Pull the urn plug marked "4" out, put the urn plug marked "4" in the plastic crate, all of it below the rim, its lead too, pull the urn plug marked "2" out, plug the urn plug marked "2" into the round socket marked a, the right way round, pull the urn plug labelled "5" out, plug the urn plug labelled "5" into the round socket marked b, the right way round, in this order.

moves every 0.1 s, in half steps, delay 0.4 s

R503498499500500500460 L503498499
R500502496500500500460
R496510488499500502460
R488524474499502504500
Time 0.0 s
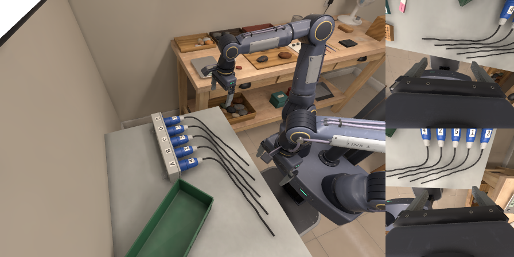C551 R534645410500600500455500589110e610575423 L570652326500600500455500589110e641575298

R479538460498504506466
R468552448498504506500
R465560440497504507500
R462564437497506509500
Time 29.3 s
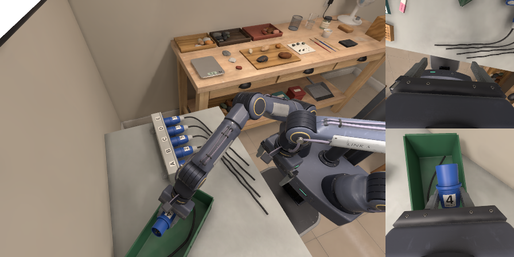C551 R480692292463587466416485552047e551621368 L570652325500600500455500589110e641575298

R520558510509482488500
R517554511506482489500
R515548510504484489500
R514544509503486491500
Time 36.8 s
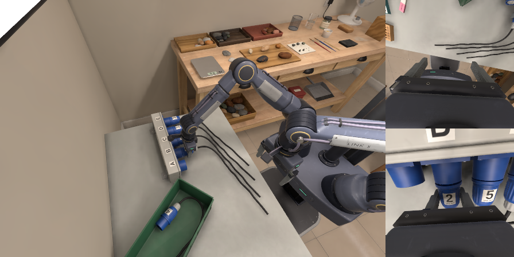C551 R497720384497600499466500594047e552610411 L571652326500600500455500589110e642574298

R513482505
R519498507
R524520509
R519502507
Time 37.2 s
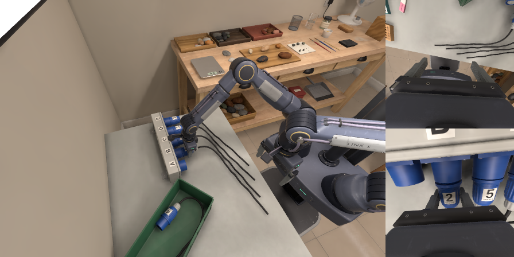C551 R497720384497600499466500594047e552609411 L570652326500600500455500589110e642574297

R513482505
R519498507
R524520509
R519502507e501502509
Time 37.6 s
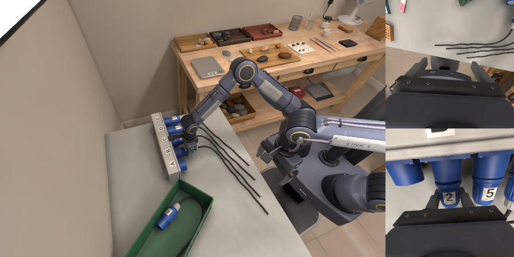C551 R498720384497600499466500594046e552609411 L570652326500600500455500589110e641574298

R513480505
R519498507
R524520509
R519502507
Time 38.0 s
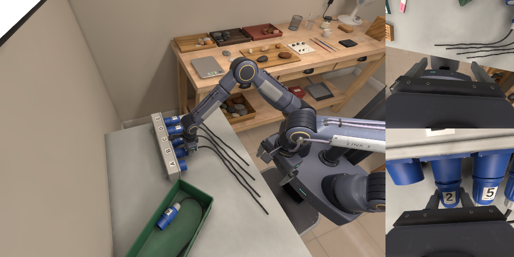C551 R498720384497600499466500594046e553609411 L570652326500600500455500589110e641574298

R513480505
R519498507
R524520509
R519502507
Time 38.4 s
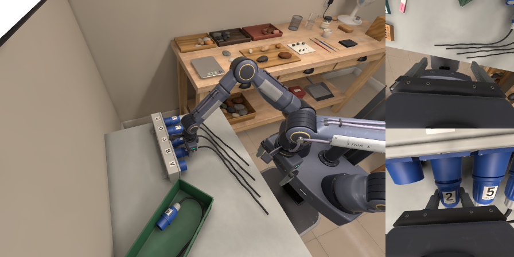C551 R498720384497600499466500594046e553609411 L570652326500600500455500589110e642574298

R513482505
R519498507
R524520509
R521502508
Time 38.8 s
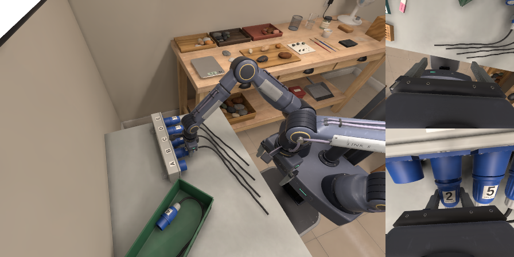C551 R499720384497600499466500594046e553609411 L570652326500600500455500589110e641574298

R513480505
R519498507
R524520509
R519502507
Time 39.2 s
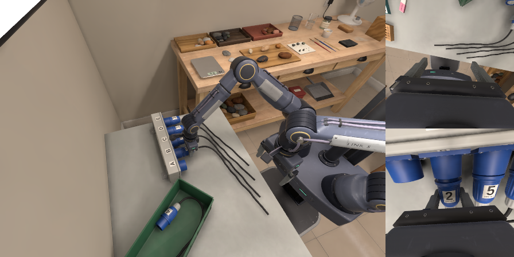C551 R499720385497600499466500594046e553609411 L570652326500600500455500589110e641575298

R513482505
R519498507
R524520509
R519502507
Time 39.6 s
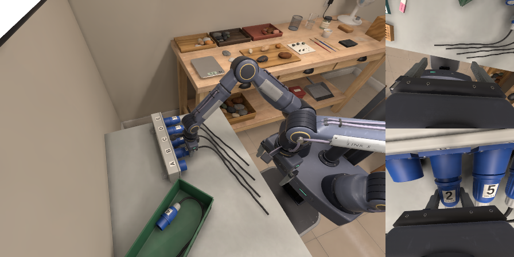C551 R499720385497600499466500594046e553609411 L570652326500600500455500589110e641575298

R513482505
R521498508
R526520510
R521502508e499504508
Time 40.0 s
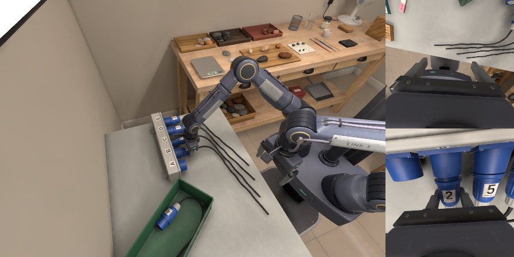C551 R500720385497600499466500594046e553608411 L570652326500600500455500589110e642574298

R513480505
R519498507
R524520509
R519504507
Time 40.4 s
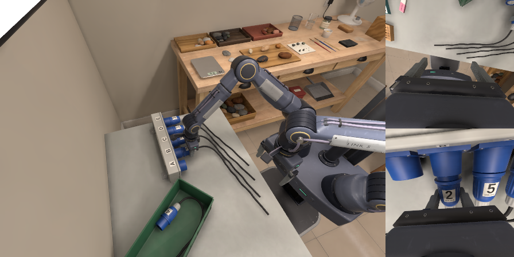C551 R500720385497600499466500594046e553608411 L570652326500600500455500589110e641575298

R513480505
R519498507
R524520509
R519504507
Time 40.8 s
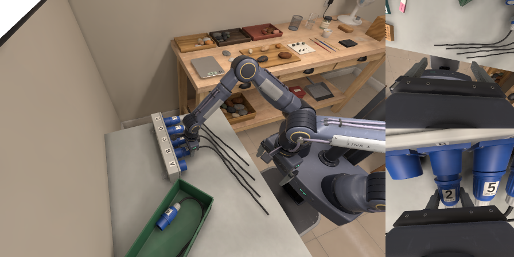C551 R500720385497600499466500594046e554608412 L570652326500600500455500589110e642575297

R513482505
R519498507
R524520509
R519504507
